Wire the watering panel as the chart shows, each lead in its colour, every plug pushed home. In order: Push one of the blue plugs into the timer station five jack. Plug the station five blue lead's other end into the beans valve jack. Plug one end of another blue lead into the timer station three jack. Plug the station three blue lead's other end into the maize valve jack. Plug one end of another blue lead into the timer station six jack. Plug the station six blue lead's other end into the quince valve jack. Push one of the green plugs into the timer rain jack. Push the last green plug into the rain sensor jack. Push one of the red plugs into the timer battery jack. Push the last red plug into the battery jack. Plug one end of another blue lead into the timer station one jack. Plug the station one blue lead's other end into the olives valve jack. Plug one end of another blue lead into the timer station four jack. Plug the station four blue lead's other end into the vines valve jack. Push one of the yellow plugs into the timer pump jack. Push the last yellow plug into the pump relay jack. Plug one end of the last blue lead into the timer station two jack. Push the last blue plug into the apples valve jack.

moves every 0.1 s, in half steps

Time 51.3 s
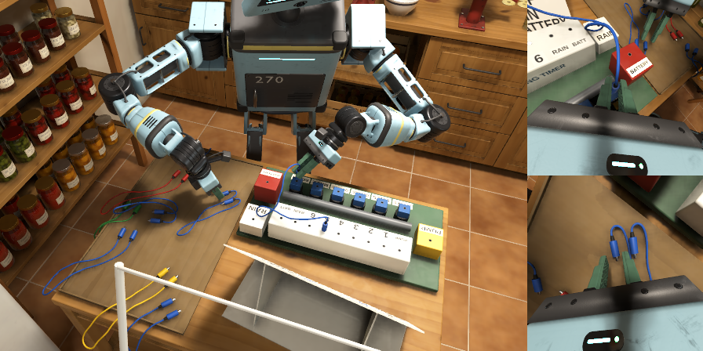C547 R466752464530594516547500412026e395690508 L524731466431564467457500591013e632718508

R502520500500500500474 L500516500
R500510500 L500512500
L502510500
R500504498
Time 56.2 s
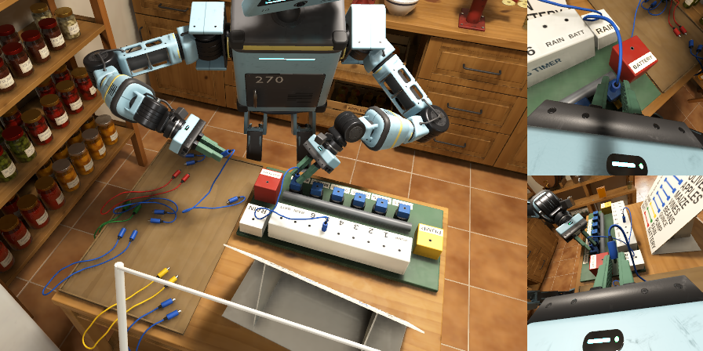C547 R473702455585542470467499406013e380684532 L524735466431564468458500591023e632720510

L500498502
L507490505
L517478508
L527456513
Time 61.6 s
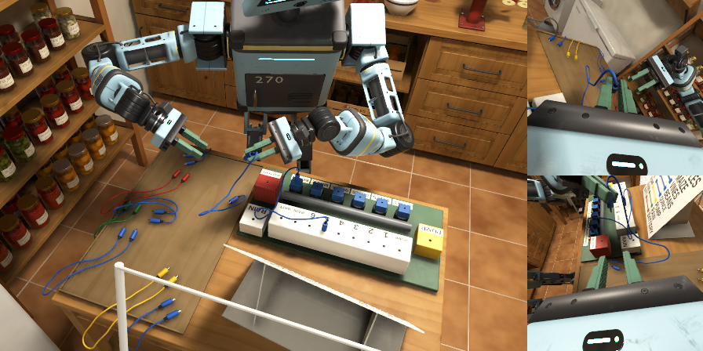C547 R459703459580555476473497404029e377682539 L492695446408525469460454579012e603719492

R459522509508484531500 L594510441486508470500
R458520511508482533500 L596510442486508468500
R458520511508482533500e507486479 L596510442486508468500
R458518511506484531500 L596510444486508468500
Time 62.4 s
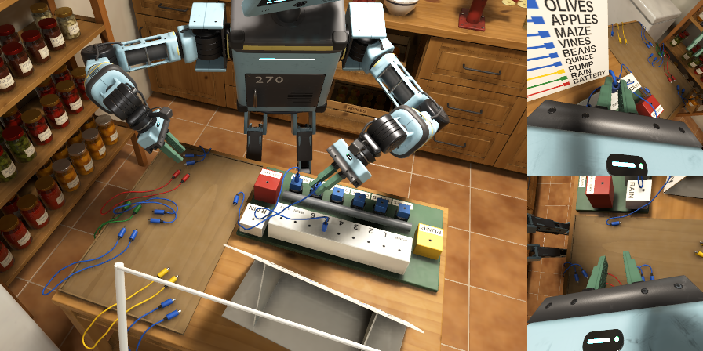C547 R443710463555583497495499400029e379679533 L534700421425558468456492589012e621700491

L587532447491504479500
L581546452
L572558457499500496500
L557566467
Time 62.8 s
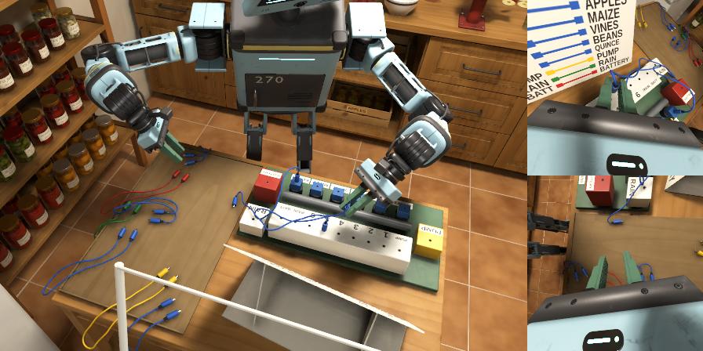C547 R443710463554584497496500400029e379679532 L551709411431564468457500590012e624699493

L541566475
L522558487
L507544495
L500526500
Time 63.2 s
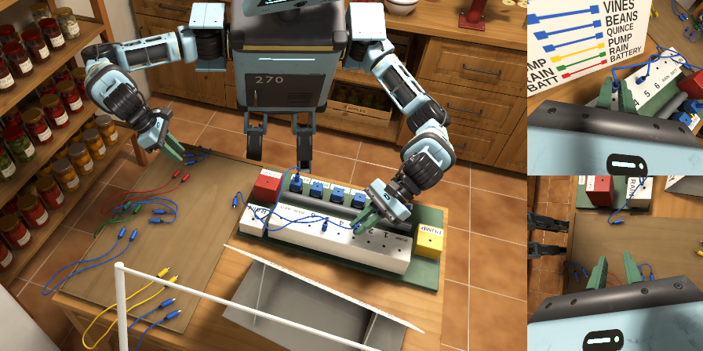C547 R443710463554584497496500400029e379679532 L557721407431564467457500590012e624704494

hold
L500502500
hold
hold
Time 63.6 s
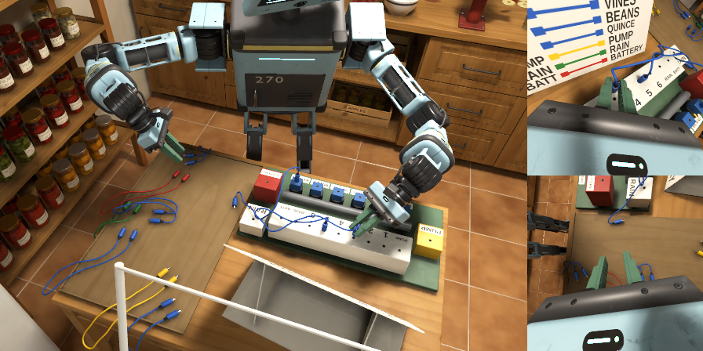C547 R443710463554584497496500400029e379679532 L557723407431564467457500590012e624705495

R511506495499498506500 L503504504
R526512489498494512500 L505510511
R545520480497490520500 L508516515
R560528469494488528500 L508516515
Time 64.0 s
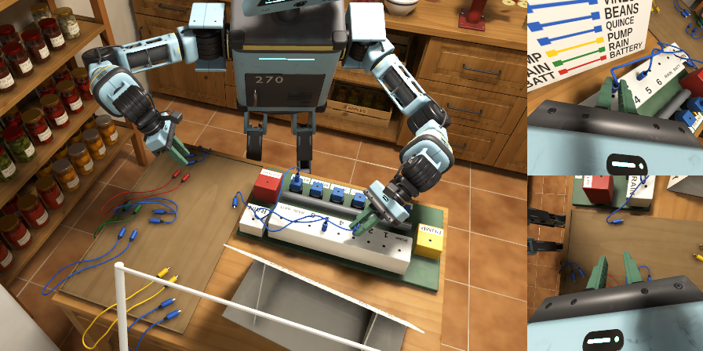C547 R448713461547588498500498400029e382679526 L558725409431564467457500590012e626706496

R569536464494484531500 L507516509
R571540465496484534500 L501516504
R569550464496484534500 L500518502
R569558464496484532500e577498417 L500518500
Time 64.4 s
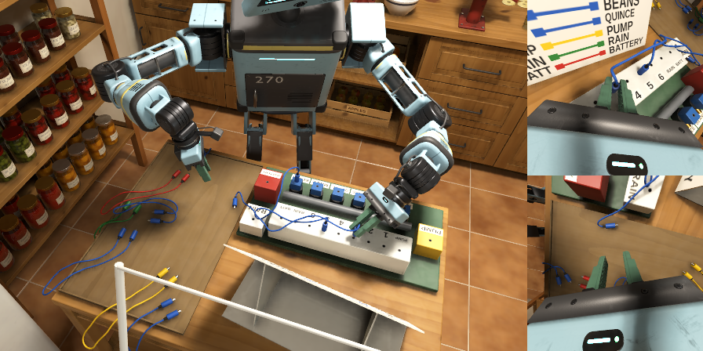C547 R463722453525597500512496401029e395679507 L559728411431564467457500590012e627708498

R567564466498484532500 L500514500
R565562468498484530500 L500508500
R549550476499488524500
R532532484498484516500 L502506498
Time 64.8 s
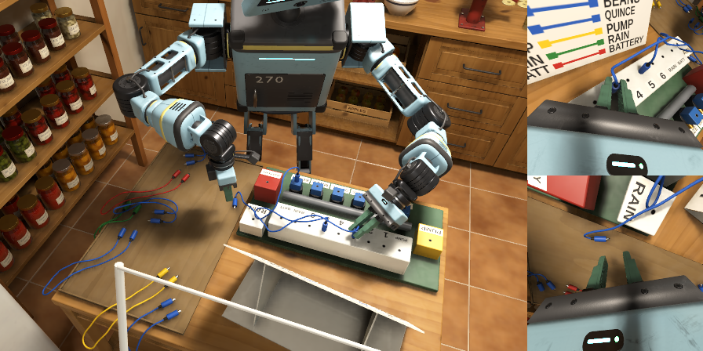C547 R476734447503600500524500403029e413680493 L558730411430564467457500590012e627709498

R513514492497450508500
R504506497498412502500
R500502498500394500500
R500500500500392500500
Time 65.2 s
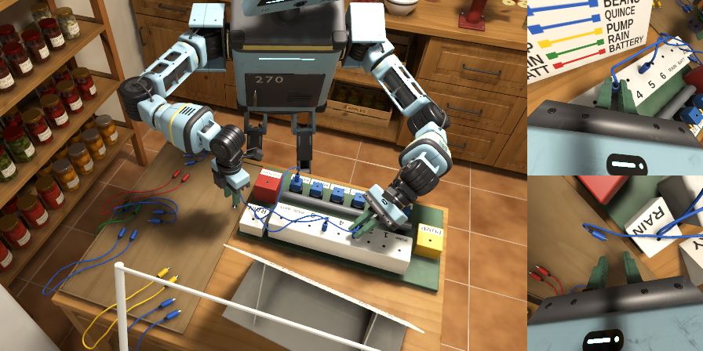C547 R478736446500600500571500430029e416681491 L558730411430564467457500590012e626709498

R500498500500390500500e500492500
R500500500500398500500
R500500498500434500500
hold
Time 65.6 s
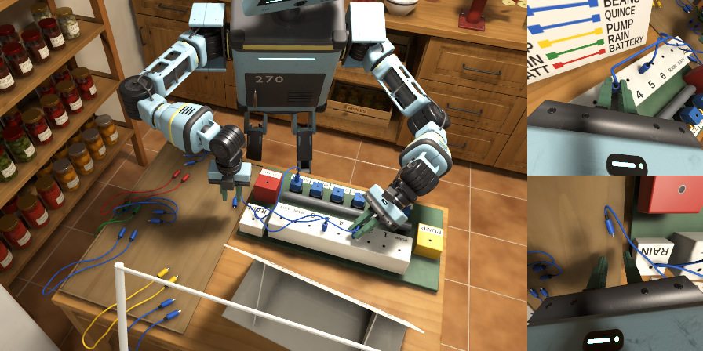C547 R478736446500600500600500491029e416680491 L558730411430564467457500590012e626709498

hold
hold
R501514508500498500495 L502508498
R500530516500494500500 L502510498
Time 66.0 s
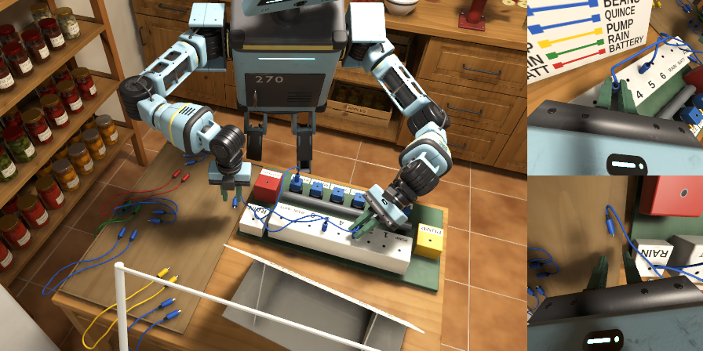C547 R478737446500600500600500493023e415681491 L558730411430564467457500590012e626709498

R499552524500490500500
R500566528500486500500 L502512498
R501566524500490500500
R500552514500494500500
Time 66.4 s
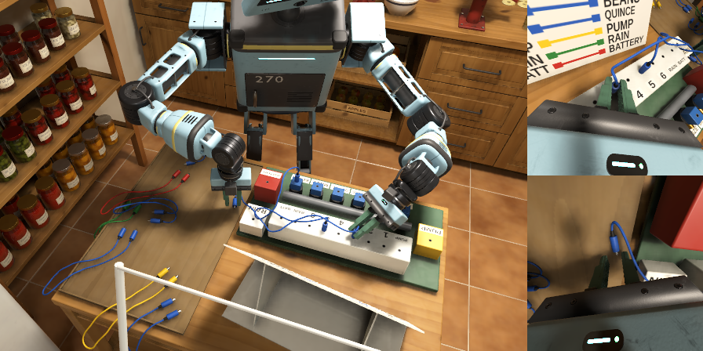C547 R478750452500600500600500501024e413687493 L558730411430564467457500590012e626709498

R499536504
R500522500
R502512498
hold
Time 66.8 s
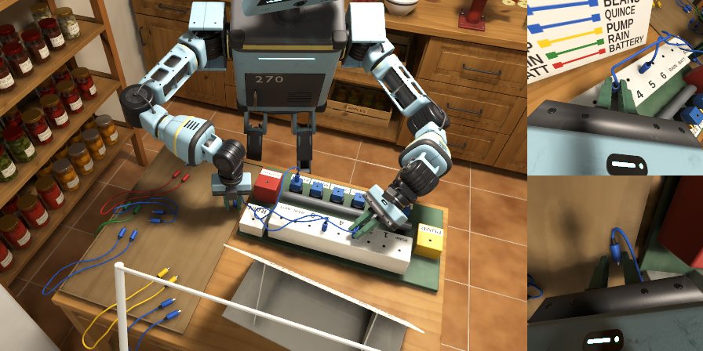C547 R478755453500600500600500502024e413689493 L558730411430564467457500590012e626709498

hold
R500504500500500500476
hold
hold
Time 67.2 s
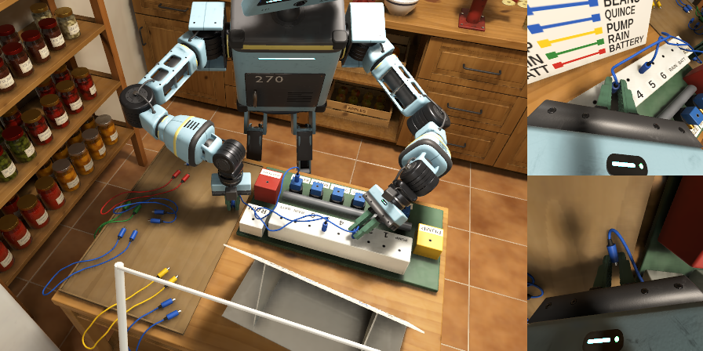C547 R477755453499600500600501502013e413689493 L558730411430564467457500590012e626709498

R504504499
hold
hold
hold
